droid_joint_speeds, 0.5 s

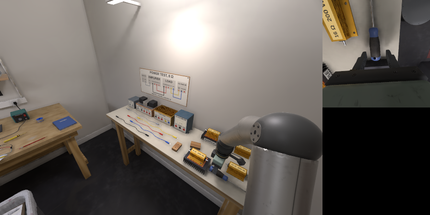R joints 14 26 4 113 -3 39 -64, 507 -89 52, 4 -1 -100, -83 56 -4, 53. Torso joints 494. Base. Camera 23 163 684, 87 12 -47, 14 -99 0

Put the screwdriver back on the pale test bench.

[0.02, -0.53, 0.04, 0.40, 0.03, -0.48, 0.00, 0.00, 0.000, 0.000, 0.000, 0.000]
